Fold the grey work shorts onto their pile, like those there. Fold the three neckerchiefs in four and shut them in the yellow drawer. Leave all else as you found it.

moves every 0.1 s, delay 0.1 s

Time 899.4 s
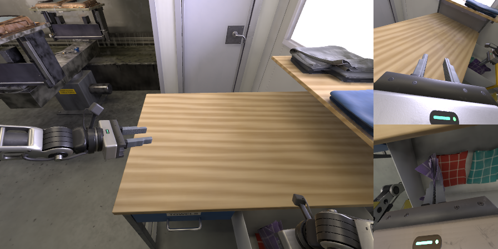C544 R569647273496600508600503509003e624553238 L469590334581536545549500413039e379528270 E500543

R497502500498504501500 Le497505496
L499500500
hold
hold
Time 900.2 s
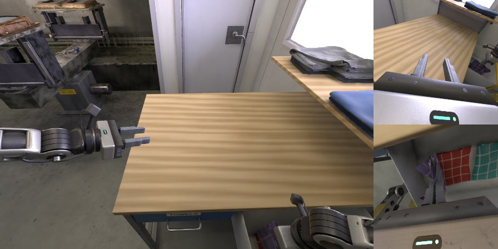C544 R568649273495600505600505503003e623555239 L467591334582535546549500413039e378530269 E500543

E484509
E456525
E426541
E410550
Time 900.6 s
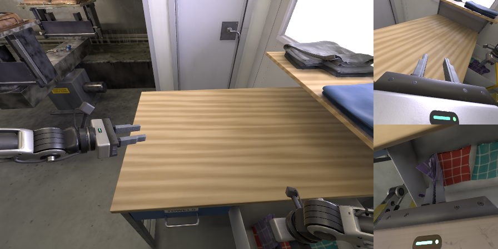C545 R565648277495600504600505508003e622555247 L461590332579535550554500416039e376529263 E497545

E415547
E442532
hold
hold
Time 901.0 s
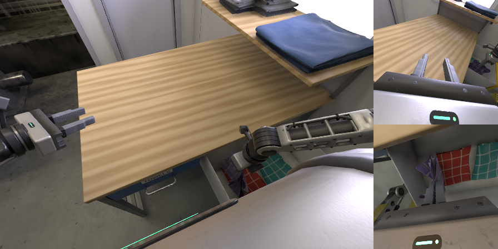C557 R544644300493600502591505541003e609551291 L428586316557535574579500439039e372525222 E477556

hold
hold
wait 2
R499503500499500501500
R497507499498500502500
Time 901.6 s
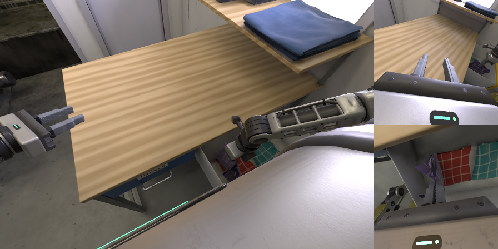C558 R541644302493600502589505545003e606550296 L425586313554535577582500442039e372525217 E474557

R496511498496500503500
R496514498495499503500
R498516499495499504500
R500516500495500506500
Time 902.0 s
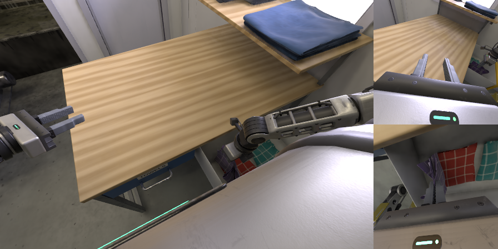C558 R540648301490599497589511545003e605553296 L425586313554535577582500442039e372525217 E474557

R506515502494500508500
R511513505495500508500
R514512508496500508500
R515511508496500509500
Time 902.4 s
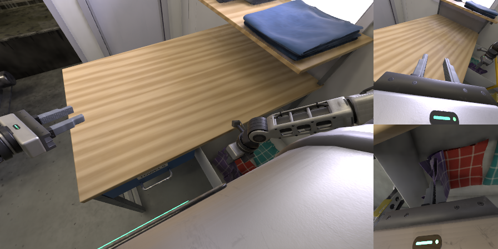C558 R542655302480597489587523544003e605552296 L425586313554535577582500442039e372525217 E474557

R515512508496500508500
R514513507496500507500
R512513506497500506500
R511512506498500506500
